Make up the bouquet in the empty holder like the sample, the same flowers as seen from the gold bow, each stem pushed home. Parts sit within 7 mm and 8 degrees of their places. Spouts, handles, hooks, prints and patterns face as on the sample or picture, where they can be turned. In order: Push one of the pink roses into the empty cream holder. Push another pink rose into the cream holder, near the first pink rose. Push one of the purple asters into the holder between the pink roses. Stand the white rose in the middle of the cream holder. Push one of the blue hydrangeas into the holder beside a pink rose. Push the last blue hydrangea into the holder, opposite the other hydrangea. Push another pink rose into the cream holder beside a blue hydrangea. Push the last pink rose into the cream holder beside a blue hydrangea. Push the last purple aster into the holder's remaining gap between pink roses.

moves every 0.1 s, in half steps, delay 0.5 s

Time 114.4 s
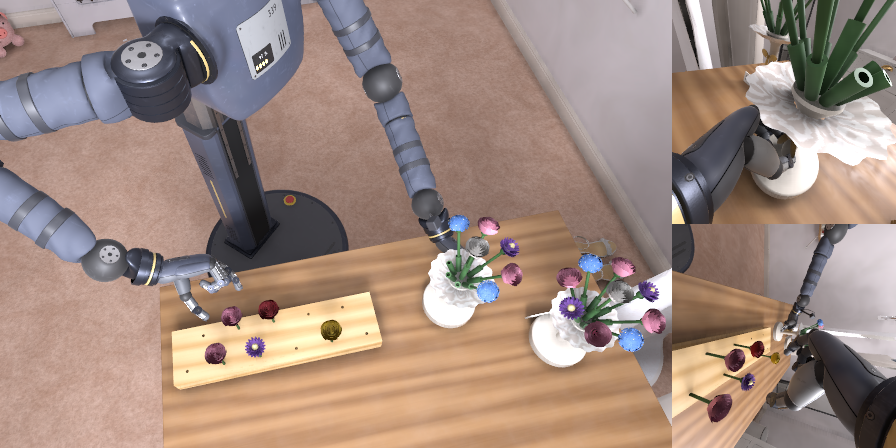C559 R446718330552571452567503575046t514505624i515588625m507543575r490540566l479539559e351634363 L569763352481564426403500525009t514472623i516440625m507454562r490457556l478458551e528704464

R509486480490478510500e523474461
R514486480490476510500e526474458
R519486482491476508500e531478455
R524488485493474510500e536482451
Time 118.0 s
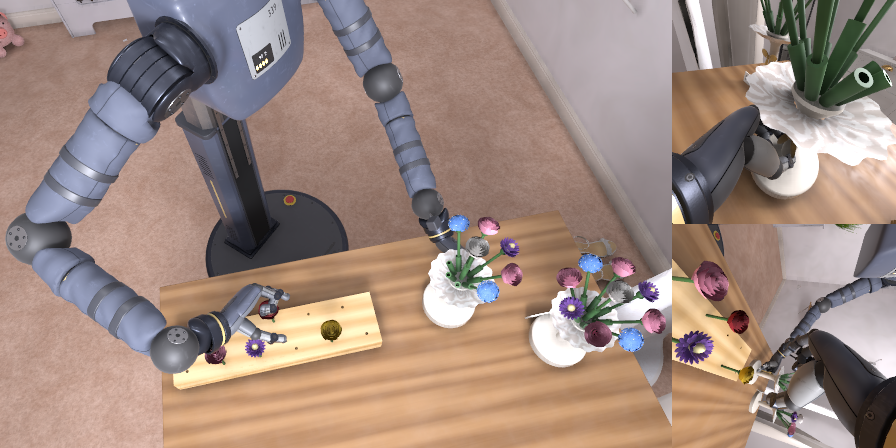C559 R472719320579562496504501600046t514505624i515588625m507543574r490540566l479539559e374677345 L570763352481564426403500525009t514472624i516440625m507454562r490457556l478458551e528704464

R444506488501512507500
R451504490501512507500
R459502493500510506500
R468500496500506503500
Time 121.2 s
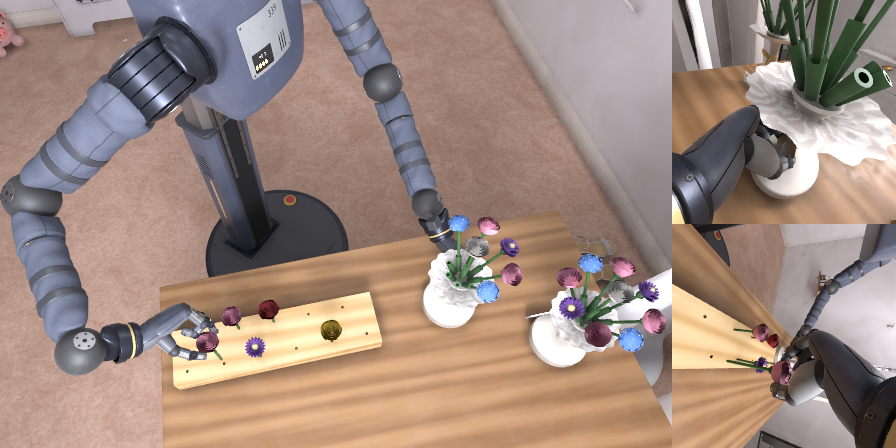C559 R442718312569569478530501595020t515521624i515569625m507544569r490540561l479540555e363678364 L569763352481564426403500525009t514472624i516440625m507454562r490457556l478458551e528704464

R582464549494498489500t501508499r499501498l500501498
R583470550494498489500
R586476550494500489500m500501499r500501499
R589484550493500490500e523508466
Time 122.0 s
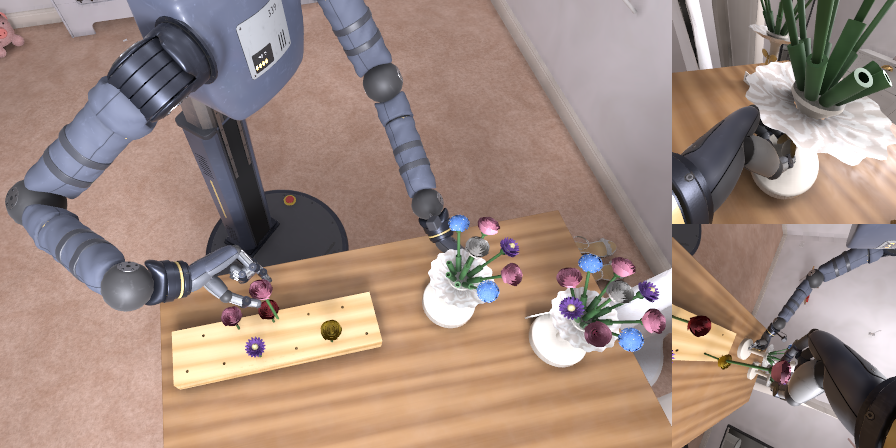C559 R474695330579555473529505595019t515522624i515569625m507544564r490542556l478542551e367682360 L569763352481564426403500525009t514472624i516440625m507454562r490457556l478458551e528704464

R590498549493500490500
R590500549494500489500
R590500549494498489500
R590502549493498490500
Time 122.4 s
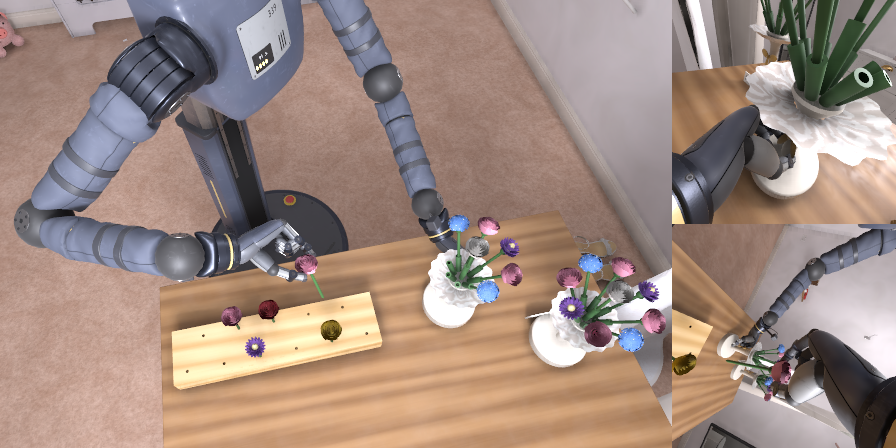C559 R493692341583548471529507595019t515522624i515568625m507545563r490543556l478542551e375683350 L569763352481564426403500525009t514472624i516440625m507454562r490457556l478458551e528704464

R592506547493500490500
R593510546493500490500
R592514545494498491500e602558535
R586520539494498491500
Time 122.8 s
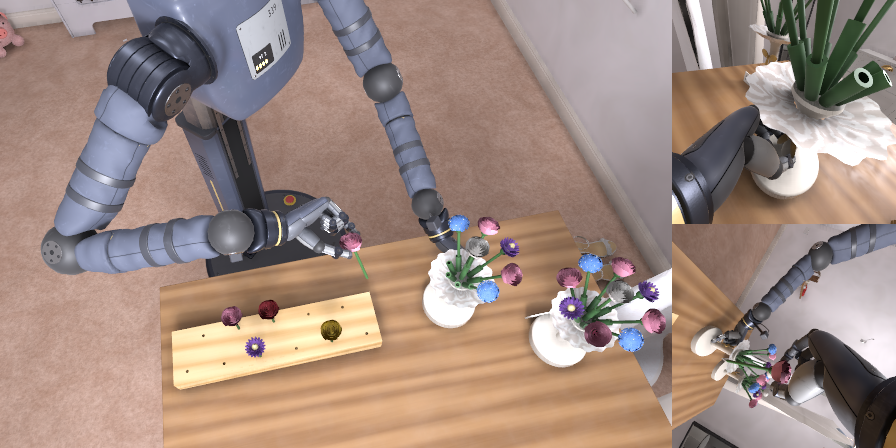C559 R513691352586540470529509595019t515522624i515568625m507545563r490543556l478542551e391688340 L569763352481564426403500525009t514472624i516440625m507454562r490457556l478458551e528704464

R576528529494498491500
R554534512
R530534499497500497500
R511520497
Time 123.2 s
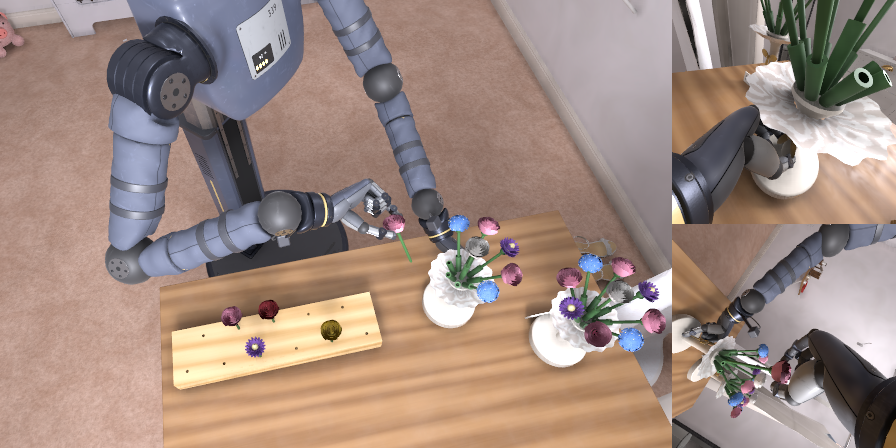C559 R533693362589532468530511595019t515522624i515568625m507545563r490543556l478542551e413702345 L569763352481564426403500525009t514472624i516440625m507454562r490457556l478458551e528704464

R503508500
hold
hold
hold
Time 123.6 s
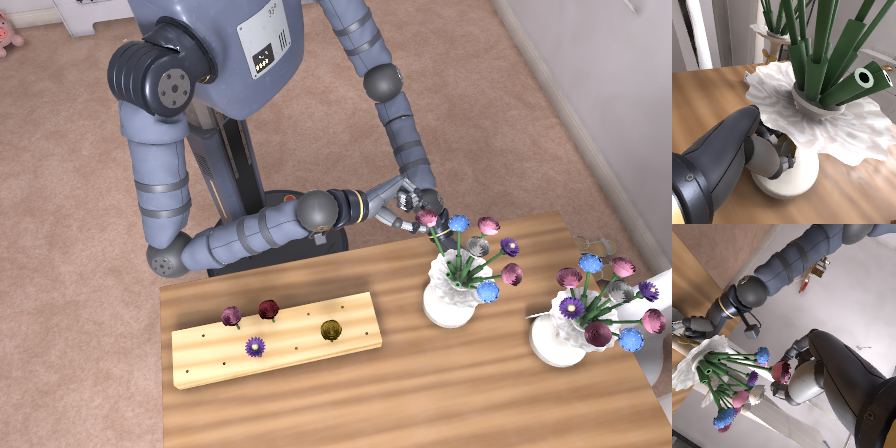C559 R546699365591527468530513595019t515522624i515568625m507545563r490543556l478542551e423706349 L570763352481564426403500525009t514472624i516440625m507454562r490457556l478458551e528704464

R503502497
R506506494
R504510496
R503510497t502508499
hold
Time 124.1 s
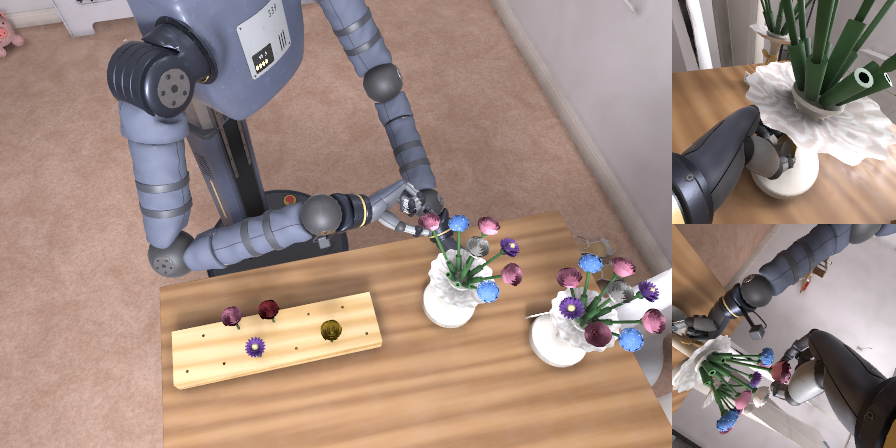C559 R546700365591527468530513595019t515522624i515568625m507545563r490543556l478542551e423706350 L570763352481564426403500525009t514472624i516440625m507454562r490457556l478458551e528704464

hold
hold
hold
R503504500t501510498i501490498
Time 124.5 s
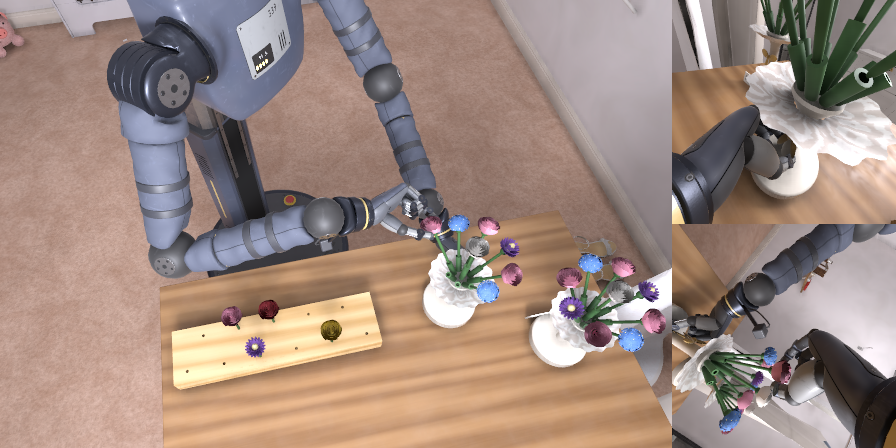C559 R548702364591527468530513595019t515522624i515568625m507545563r490543556l478542551e423706349 L570763352481564426403500525009t514472624i516440625m507454562r490457556l478458551e528704464

R504508499t502517496i502484496r500500501
R504514496t502518495i502483495
R507520493501498499500t503520495i503481495e500500500
R511522492
R511526492r500500499
R511526492i503481494
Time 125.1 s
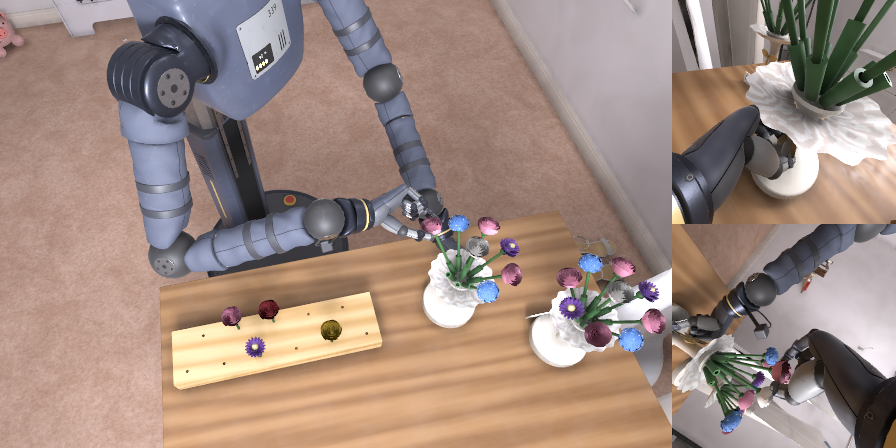C559 R548702364591527468530513595019t515523624i515568625m507545563r490543556l478542551e424706349 L569763352481564426403500525009t514472624i516440625m507454562r490457556l478458551e528704464

R511524492
R510520493
R507516496
hold
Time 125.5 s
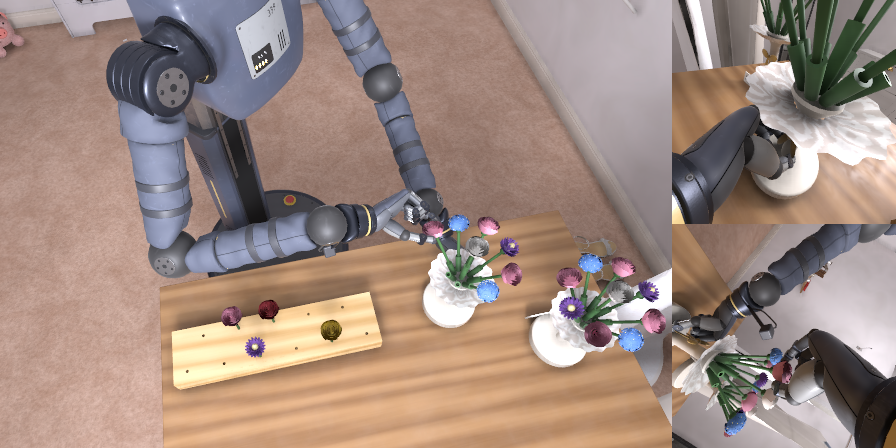C559 R550705363591526469529512595016t514524624i515567625m507545563r490543556l478542551e424706349 L569763352481564426403500525009t514471623i516440625m507454562r490457556l478458551e528704464

hold
hold
R501502499t502510498i501491498
R499498499t501500500i500499500
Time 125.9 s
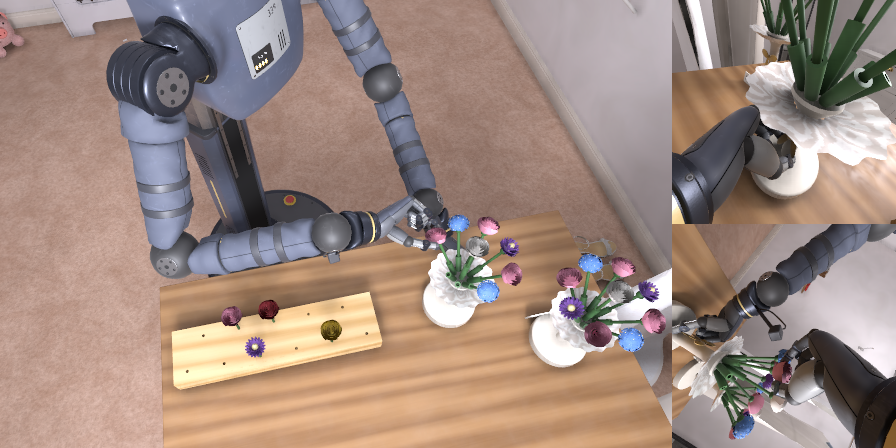C559 R551709362591526469529512595016t514524624i515566625m507545563r490543556l478542551e425706349 L569763352481564426403500525009t514471623i516440625m507454562r490457556l478458551e528704464

Rt500499500i500501500
R499496501t500497500i500502500
R493484504t500497500i500503500
R484470510t500493500i500509500m500499503r500499502l500499501
R469450511503502503500t501488500i501515500m500499506r500497503l501497503
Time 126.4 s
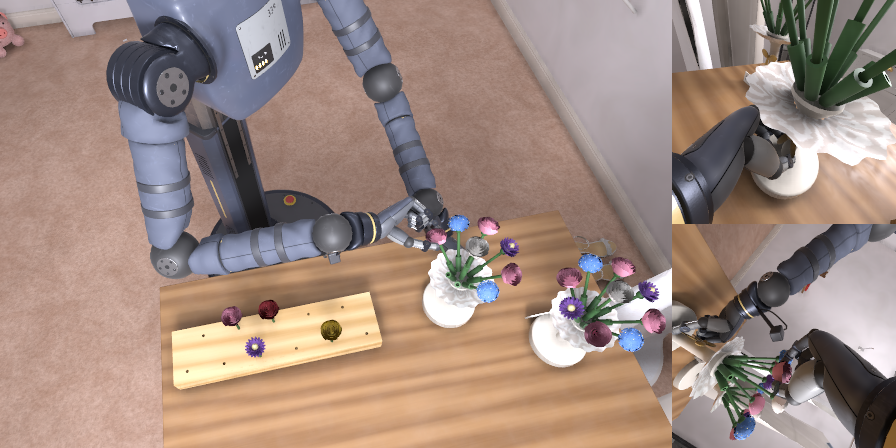C559 R551709362591527469529512595017t514523624i515567625m507545563r490543556l478542551e424706349 L569763352481564426403500525009t514471623i516440625m507454562r490457556l478458551e528704464

R455436508504506504500t501492500i501511500m500500506r500499505l501498505e480502506
R436442490506510506500i500505500m500500506r500499504e462494498
R421456468508510509500m500500505l500500502e439480484
R416474451508510509500m499500504r500500502l500500502e424468477
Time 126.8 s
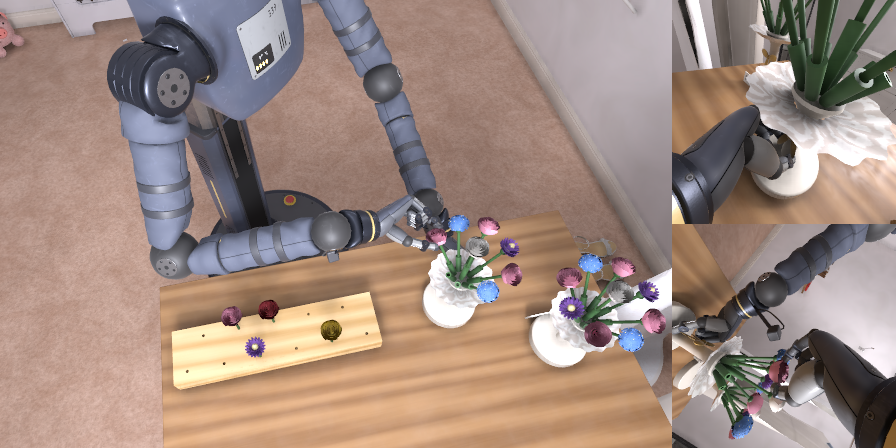C559 R550706362591527469529512595025t514519624i515572625m507544564r490543556l478541551e424706349 L569763352481564426403500525009t514471624i516440625m507454562r490457556l478458551e528704464

R416488443508512509500r500500502e412458477
R414498444508512509500m500500501l500500502e405452484
R411506450508512511500r500500502l500500502e401446494
R410514457507512510500r500500502e398442508
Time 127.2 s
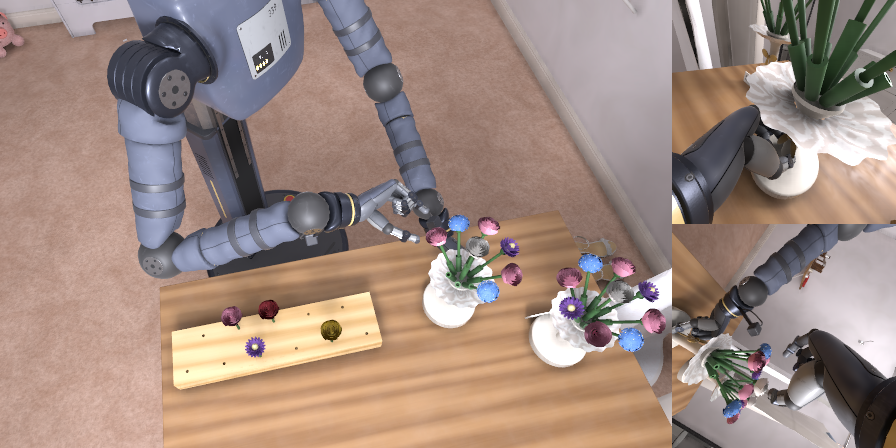C559 R536694360588533465534509594038t515511624i515583625m507544572r490541561l479539556e415704347 L570763352481564426403500525009t514472624i516440625m507454562r490457556l478458551e528704464

R408520464508512509500l501500502e398442522
R405526470508512509500r500499502e404448539
R404530474508512509500e412456556
R405534478508514509500
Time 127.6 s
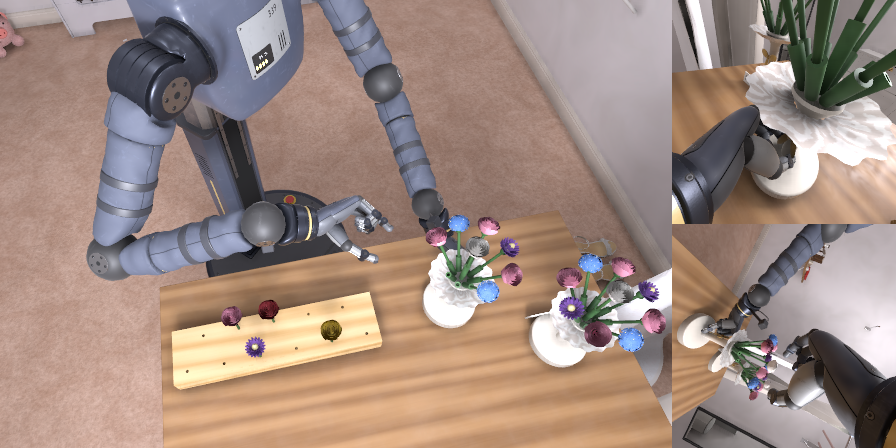C559 R517694348582542460541506591038t515511624i515583625m506544574r490541564l478539558e394693344 L570763352481564426403500525009t514471624i516440625m507454562r490457556l478458551e528704464

R405538481508514511500
R405542484508512511500
R407544485508512509500e457494601
R407548485508514509500e481524620
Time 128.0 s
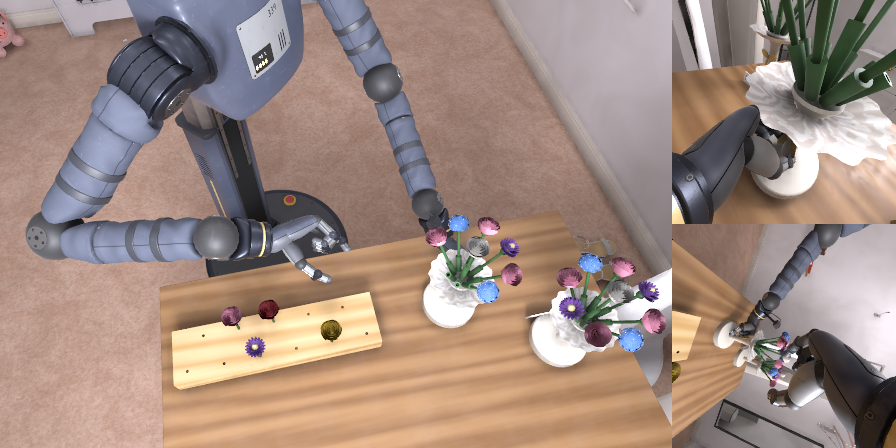C559 R496699341575550457548503587038t515511624i515583625m506544574r490540566l479539560e373682351 L569763352481564426403500525009t514471624i516440625m507454562r490457556l478458551e528704464

R410552485507514510500e502540622
R415558485508512511500e512536603
R421564485510512510500e521532584
R431566487508512509500e517520560
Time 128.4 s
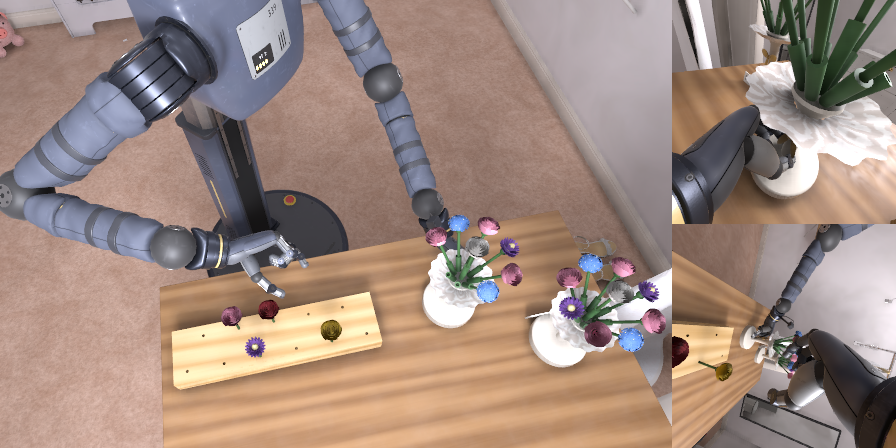C559 R476708337567558454556501583038t515511624i515583625m506544574r490540566l479539560e360677370 L569763352481564426403500525009t514472624i516440625m507454562r490457556l478458551e528704464

R441564488508510509500e505506534
R455554491507508507500
R470540496506506506500
R486520497
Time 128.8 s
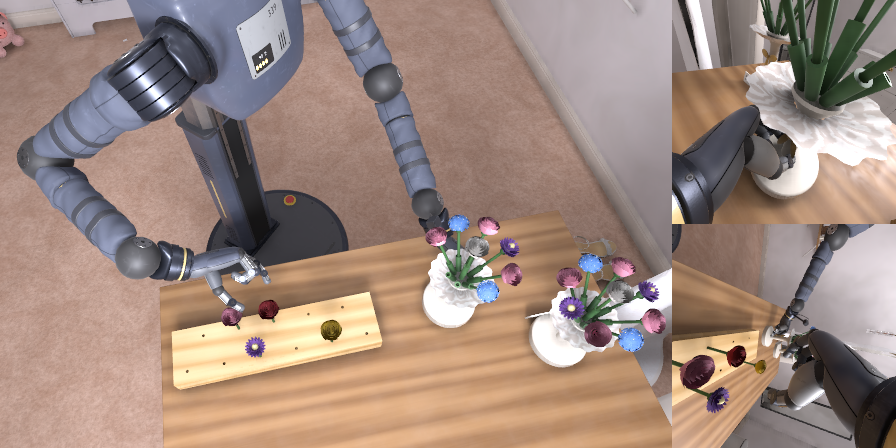C559 R457721333559565452563500577038t515511624i515583625m506544574r490540566l479539560e362684393 L569763352481564426403500525009t514472624i516440625m507454562r490457556l478458551e528704464

R496506499
hold
hold
hold
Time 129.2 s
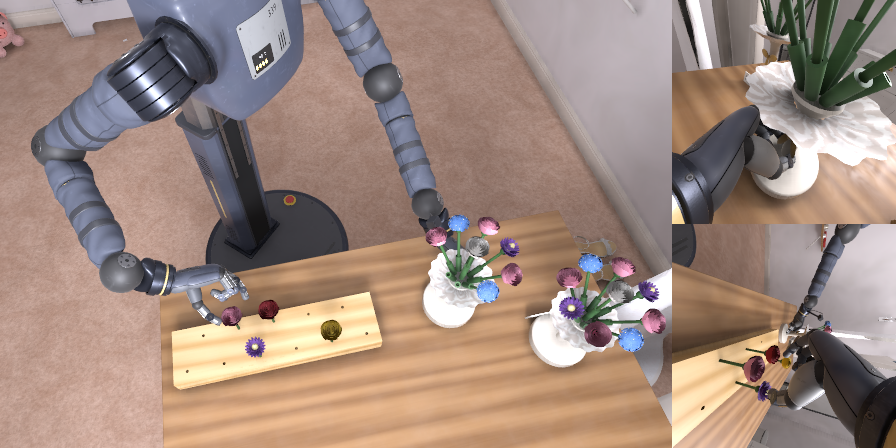C559 R447733331552570452568499573038t515511624i515583625m506544574r490540566l479539560e363685398 L569763352481564426403500525009t514471624i516440625m507454562r490457556l478458551e528704464

R500520503t500506500i500495500
R500540503
R501540501i500495500
R500530500t500504500i500495500
R499518501i500495500
Rt500503500i500495500
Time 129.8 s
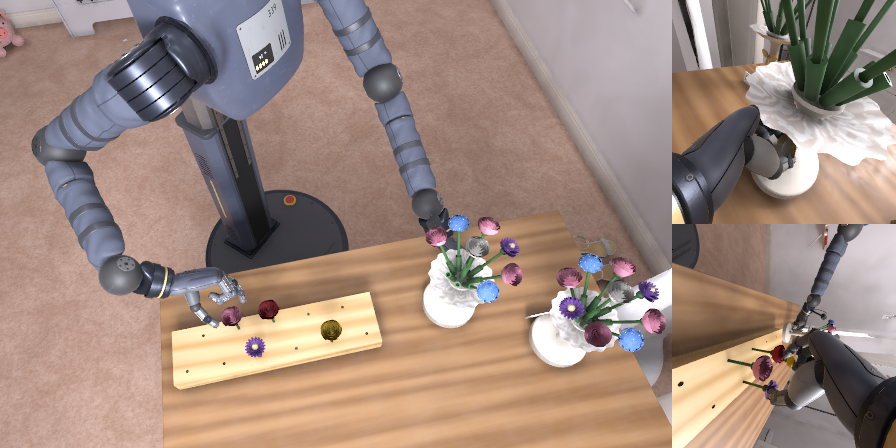C559 R446734331552571452568500573037t515511624i515583625m506544574r490540566l479539560e363686398 L569763352481564426403500525009t514471624i516440625m507454562r490457556l478458551e528704464

Rt500503500i500495500
R500496500t500500501i500498500
R500478500499500501500t501503500i501496499r500500499l500500499
R499458501t501508499i501492499m500500497r500500497l500500497
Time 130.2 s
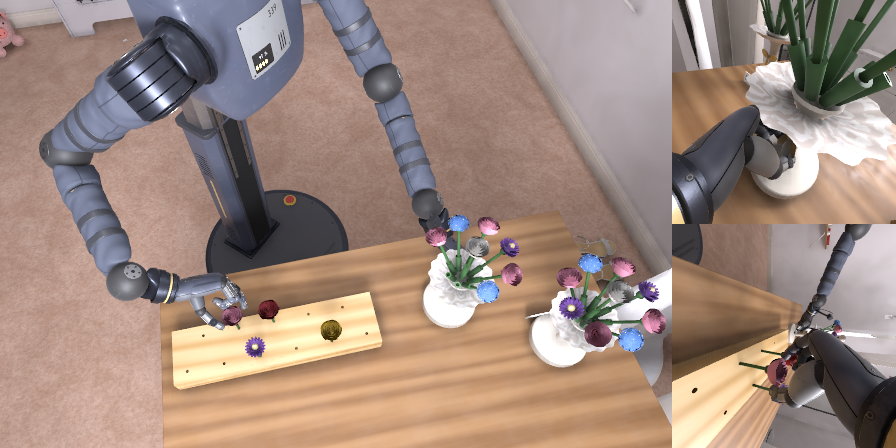C559 R446742331552571452568500573027t515517624i515576625m506544574r490540566l479539560e365688398 L569763352481564426403500525009t514471624i516440625m507454562r490457556l478458551e528704464

R499432501t501510498i501492498
R501412501501500499500t501511498i501491498m500500497r500500497l501500497e496494507
R508402500504500496500t500510498i501491498m500500497r500500497l501501497e500500497
R520400497507498493500m500500497e506510480
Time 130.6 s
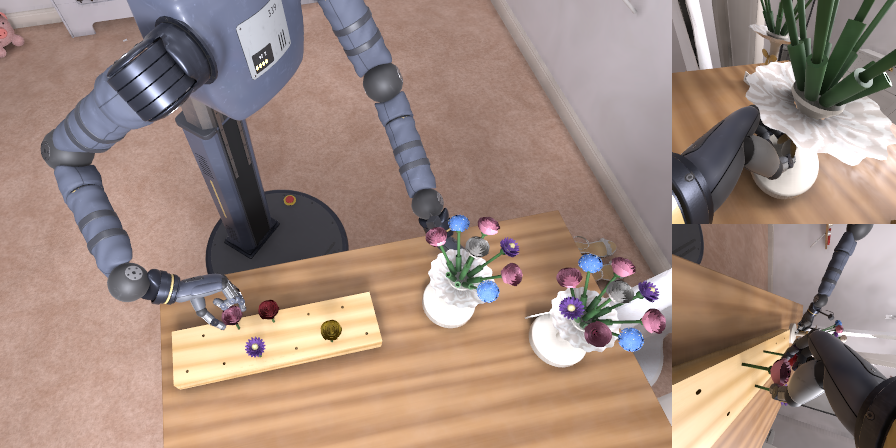C559 R446741331552571452568500573025t515518625i515573626m506544574r490540566l479539560e365688398 L569763352481564426403500525009t514471624i516440625m507454562r490457556l478458551e528704464

R537406497510496493500m500500497r500500497l500500498e514522461
R554414495510496493500m500500497r499500497l500500498
R569426493510498493500
R582440495511498492500t501508499m500500497r500501498l500501498
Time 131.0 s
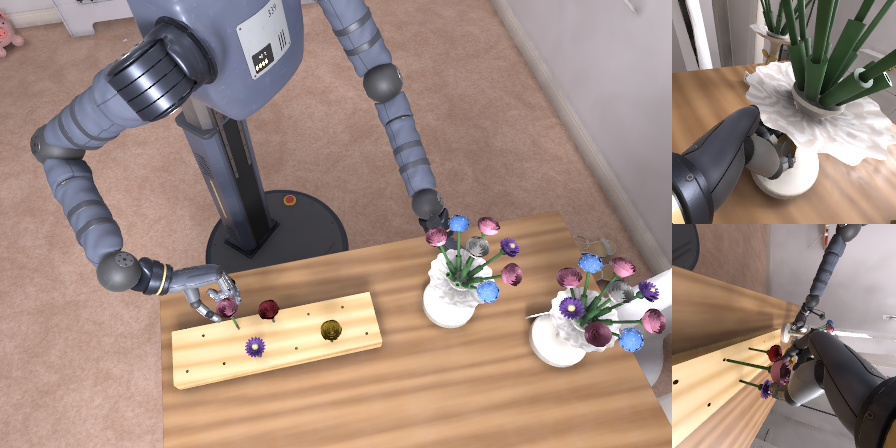C559 R446725331552571452568499573022t515520624i515571625m507544570r491540563l479539556e363685398 L569763352481564426403500525009t514471624i516440625m507454562r490457556l478458551e528704464

R591452495511496492500
R595460494509496492500
R598470494509498492500m500501498r499501499l500501499
R600478494511498492500
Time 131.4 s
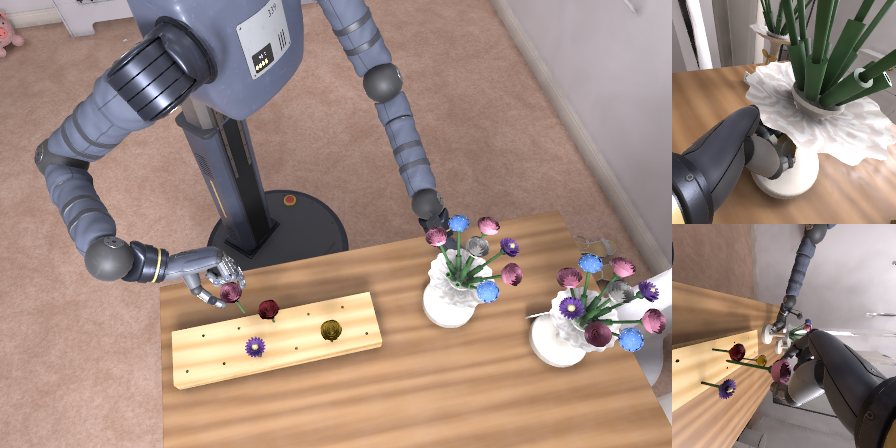C559 R456705331556572459566491574021t515522624i515570625m507544566r490540559l479540554e366689385 L569763352481564426403500525009t514471624i516440625m507454562r490457556l478458551e528704464

R602482492511496492500
R602486492509496492500t501509499i501491499r500502499
R603492494509498492500
R605494495510498490500 Lt505481494
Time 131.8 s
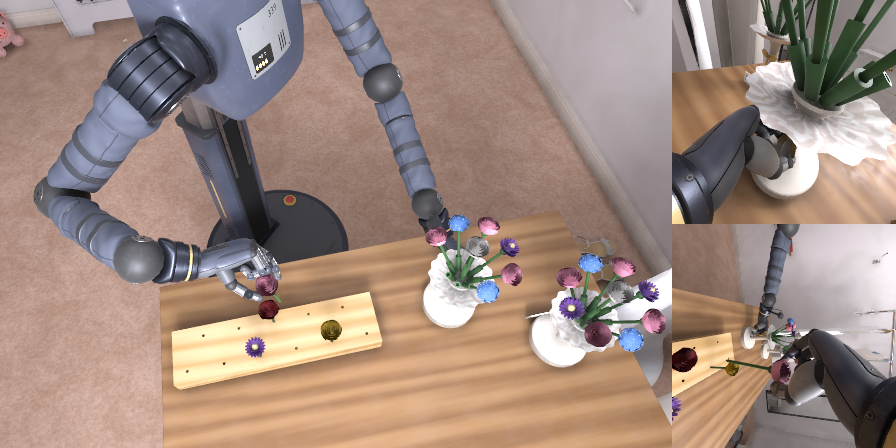C559 R477695330561571466564482575020t515522624i516570625m507544564r491541557l479541552e374691364 L569763352481564426403500525009t514471624i516440625m507454562r490457556l478458551e528704464

R605496495510498490500
R605498495511496492500
R605500498511496492500
R605500498509498492500e605524492
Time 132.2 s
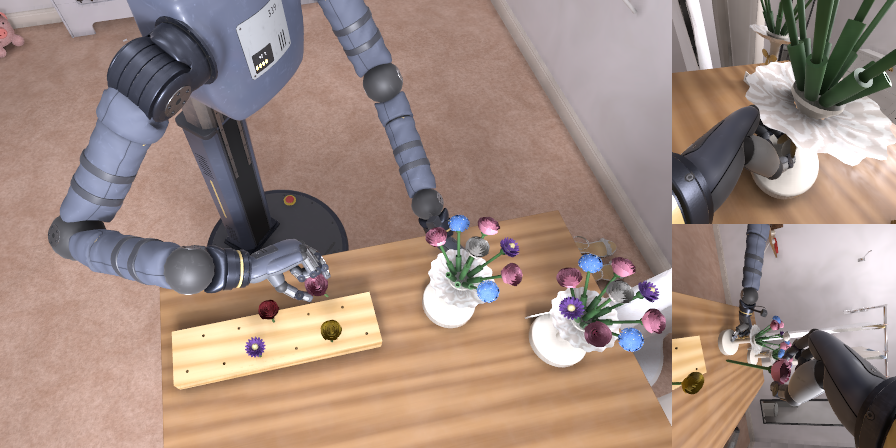C559 R499692328565571473561473575020t515522624i516570625m507545562r490542556l478542551e389692346 L569763352481564426403500525009t514471624i516440625m507454562r490457556l478458551e528704464

R605504501509498492500
R603510505511496492500
R595520508509496492500
R581526513507498493500
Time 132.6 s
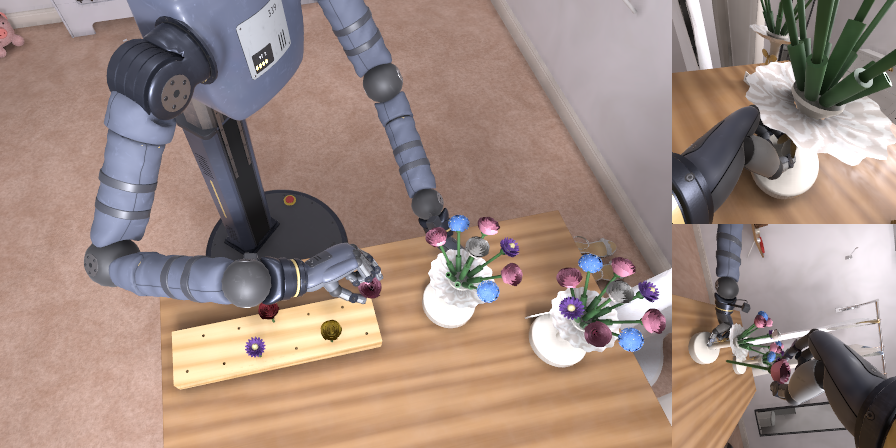C559 R522691327570569480557463573020t515522624i516569625m507545562r490543556l478542551e410695337 L569763352481564426403500525009t514472624i516440625m507454562r490457556l478458551e528704464

R554532517506498494500
R528532517
R511520511
R501506504
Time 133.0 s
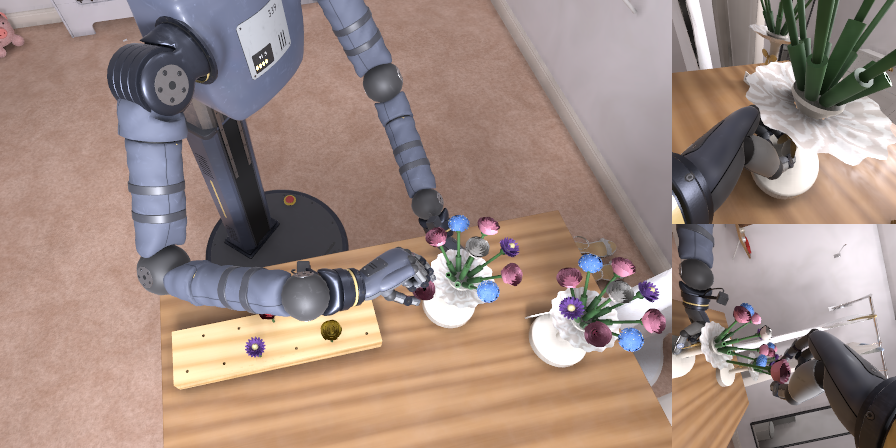C559 R545692327574566487553455571020t515522624i516569625m507545562r490543556l478542551e431698338 L569763352481564426403500525009t514472624i516440625m507454562r490457556l478458551e528704464

hold
hold
R501502504
R501506507
